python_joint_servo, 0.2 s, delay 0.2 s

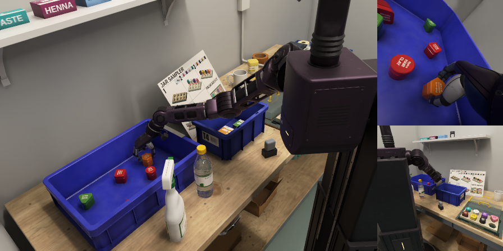R joints 33 31 -19 57 48 -50 -20, 588 -308 42, -1 0 -100, 97 22 -1, 39, tips 13 9 105, 20 61 106, 6 61 106, -9 34 55, -18 33 50. Torso joints 867. Base. Camera 327 648 846, 6 -82 -57, -100 -1 -9
arm.servo_j([0.575, 0.536, -0.332, 0.990, 0.835, -0.877, -0.357])
arm.gripper.move(0.039)
arm.move_thumb(0.013, 0.009, 0.105)
arm.move_index(0.020, 0.061, 0.106)
arm.move_middle(0.006, 0.061, 0.106)
arm.move_ring(-0.009, 0.034, 0.055)
arm.move_little(-0.018, 0.033, 0.050)
torso.move(0.867)
base.move(0.000, 0.000, 0.000)

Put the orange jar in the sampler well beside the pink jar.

arm.servo_j([0.569, 0.559, -0.327, 1.058, 0.825, -0.922, -0.315])
arm.gripper.move(0.021)
arm.move_thumb(0.013, 0.030, 0.102)
arm.move_index(0.019, 0.052, 0.104)
arm.move_middle(0.005, 0.052, 0.103)
arm.move_ring(-0.009, 0.034, 0.052)
arm.move_little(-0.017, 0.033, 0.047)
